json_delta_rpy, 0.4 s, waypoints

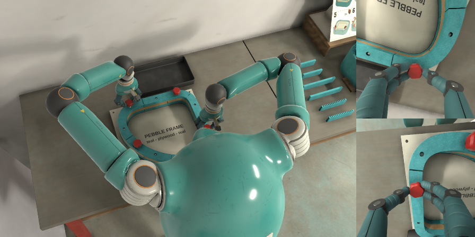R 280 -99 107, 1 0 -100, 2 100 0, 22, tips 0 -19 145, 12 19 147, -12 20 146. L 492 165 110, 1 0 -100, -26 97 0, 22, tips 0 21 145, 12 -19 146, -12 -19 147. Base. Camera -313 289 1325, 47 -20 -86, -33 -94 4

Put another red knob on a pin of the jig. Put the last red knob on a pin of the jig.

{"right": {"position": {"x": 0.0, "y": 0.0, "z": -8.0}, "rotation": {"roll": 0.0, "pitch": 0.0, "yaw": 0.2}, "grip": 0.06, "thumb": {"thumb_x": 0.0, "thumb_y": 21.6, "thumb_z": -9.3}, "index": {"index_x": 0.0, "index_y": -16.5, "index_z": -6.0}, "middle": {"middle_x": 0.0, "middle_y": -15.0, "middle_z": -5.3}}, "left": {"position": {"x": 0.0, "y": 0.0, "z": -8.0}, "rotation": {"roll": 0.0, "pitch": 0.0, "yaw": 5.0}, "grip": 0.06, "thumb": {"thumb_x": 0.0, "thumb_y": -14.4, "thumb_z": -5.2}, "index": {"index_x": 0.0, "index_y": 10.2, "index_z": -3.1}, "middle": {"middle_x": 0.0, "middle_y": 14.1, "middle_z": -5.0}}, "base": {"forward": -0.1, "left": -0.1, "turn_left": 0.0}}
